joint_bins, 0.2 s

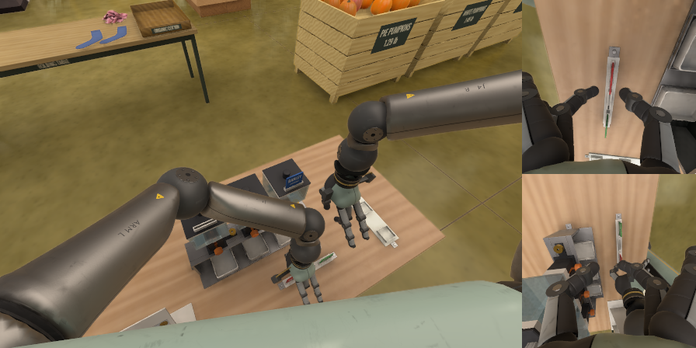R joints 110 48 -127 127 -67 2 -36, 387 -252 295, -8 -2 -100, -94 -34 9, 28, tips 0 -24 144, 23 102 129, 0 21 146, -23 102 129. L joints 65 -16 -116 81 -66 -18 28, 274 -145 92, -6 -2 -100, 94 35 -7, 30, tips 0 25 145, 23 -103 129, 0 -23 147, -23 -98 133. Torso joints 886. Base. Camera 128 -11 864, 59 -7 -80, -12 -99 0

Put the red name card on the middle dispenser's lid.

117 130 129 127 131 117 125 56 128 128 128 128 128 128 128 128 128 128 128 128 128 128 128 129 128 128 128 61 128 128 128 128 128 128 128 128 128 128 127 127 128 128 128 128
